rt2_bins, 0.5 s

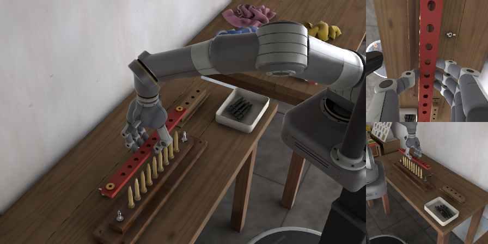R 416 444 1009, 4 2 -100, 92 38 4, 33, tips 0 -28 175, 30 28 178, 0 27 178, -30 27 178. Base. Camera -414 982 1965, 58 -47 -66, -62 -78 1

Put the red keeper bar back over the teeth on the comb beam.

0 116 123 115 128 128 128 225 128 128 128 128 128 128 128 128 128 128 128 128 128 128 128
